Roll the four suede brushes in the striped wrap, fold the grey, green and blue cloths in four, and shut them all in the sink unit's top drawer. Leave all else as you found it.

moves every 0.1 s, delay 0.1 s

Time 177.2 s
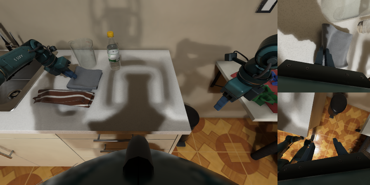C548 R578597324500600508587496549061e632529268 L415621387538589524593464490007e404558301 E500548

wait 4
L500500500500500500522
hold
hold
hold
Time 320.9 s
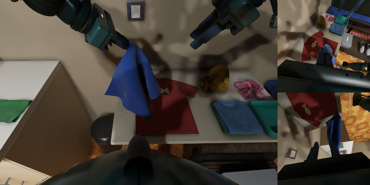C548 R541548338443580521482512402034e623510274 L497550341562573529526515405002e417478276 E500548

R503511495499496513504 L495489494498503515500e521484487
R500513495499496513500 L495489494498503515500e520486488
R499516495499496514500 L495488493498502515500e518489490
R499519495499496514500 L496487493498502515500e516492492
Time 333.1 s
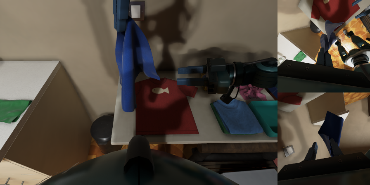C548 R533572333407527525474499403043e634539265 L491534332485599507556514419002e440477283 E500548

R500497501500504499500 L500500500500492500500
R501498501500503499500 L500500500500492500500
R501498501500503499500 L500500500500492500500
R501498502500504499500 L500500500500492500500
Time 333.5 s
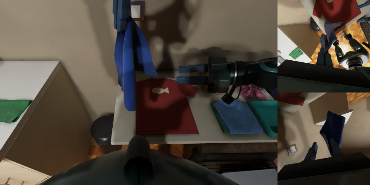C548 R533571334409529531468500405043e634538264 L491534332484599504567514427002e442476283 E500548

R501498501500503499500 L500500500500492500500
R501498500500503499500 L500500500500493500500
R501498501500503500500 L500500500500494500500
R501499501500502500500 L500500500500494500500
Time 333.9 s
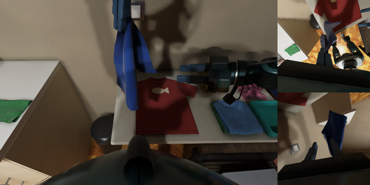C548 R534570334411530535464500407043e634537263 L491534332484599502574514434002e443476283 E500548

R500498501500502499500 L500500500500494500500
R500498501500502499500 L501500500500495500500
R500499500499502500500 L501499500500496500500e499502502
L500500500500497500500e497503504
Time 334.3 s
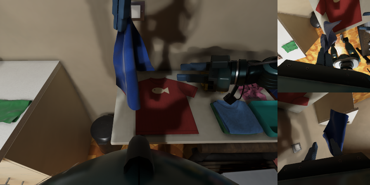C548 R534569334413531538460500408043e635536262 L492534332484599501580514441002e443477283 E500548

R501499501500501500500 L500500500500497500500e496503504
Le498502503
R500500500 L500500500
hold
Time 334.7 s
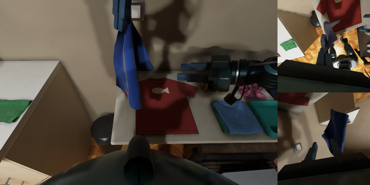C548 R534569335413531538460500408043e635536262 L492534332484599501581514443002e442478284 E500548

hold
hold
hold
hold
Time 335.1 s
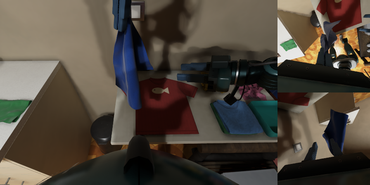C548 R534569335413531538460500408043e635536262 L492534332484599501581514443002e442478284 E500548

hold
hold
hold
hold
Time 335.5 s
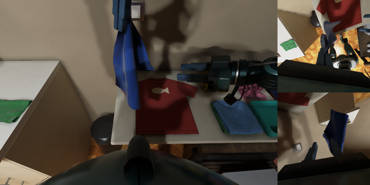C548 R534569335413531538460500408043e635536262 L492534332484599501581514443002e442478284 E500548

hold
hold
hold
hold
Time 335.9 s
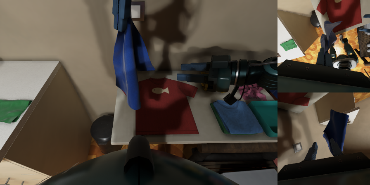C548 R534569335413531538460500408043e635536262 L492534332484599501581514443002e442478284 E500548

hold
hold
hold
R496500503500499499500
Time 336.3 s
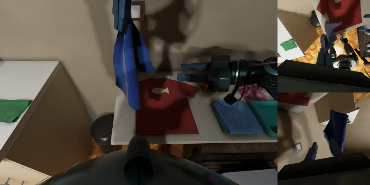C548 R534569335413531538460500408043e635536262 L492534332484599501581514443002e442478284 E500548

R491501506500498499500
R487501509500496500500
R485501511500496501500
R484502511500496500500
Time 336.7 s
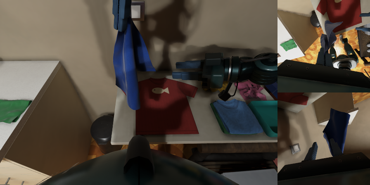C548 R528570339411531533465500406043e632536270 L492534332484599501581514443002e442478284 E500548

R484502510500496500500
R485501510500497500500
R486502508500498500500
R486502507
